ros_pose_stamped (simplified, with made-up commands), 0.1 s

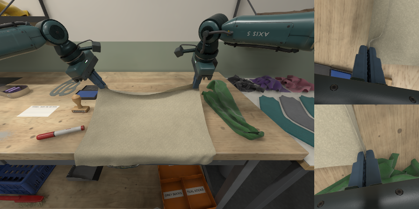R 587 -154 759, 31 0 -95, 95 1 31, 2. L 584 222 760, 29 -34 -89, -94 9 -34, 2. Base. Head 0 34. Camera 118 0 984, 83 0 -56, 0 -100 0
right_pose: {position: {x: 0.5874, y: -0.1544, z: 0.7592}, orientation: {x: 0.695, y: 0.701, z: 0.111, w: 0.115}}
right_gripper: {position: 0.0018}
left_pose: {position: {x: 0.5835, y: 0.2216, z: 0.7603}, orientation: {x: -0.634, y: 0.738, z: -0.229, w: 0.003}}
left_gripper: {position: 0.0020}
base: {forward: 0.0000, left: 0.0000, turn_left: 0.000}
head: {pan: 0.000, tilt: 0.599}

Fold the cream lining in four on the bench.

right_pose: {position: {x: 0.6001, y: -0.1594, z: 0.7631}, orientation: {x: 0.693, y: 0.700, z: 0.120, w: 0.124}}
right_gripper: {position: 0.0000}
left_pose: {position: {x: 0.5964, y: 0.2156, z: 0.7642}, orientation: {x: -0.632, y: 0.738, z: -0.235, w: 0.009}}
left_gripper: {position: 0.0000}
base: {forward: -0.0002, left: 0.0000, turn_left: 0.000}
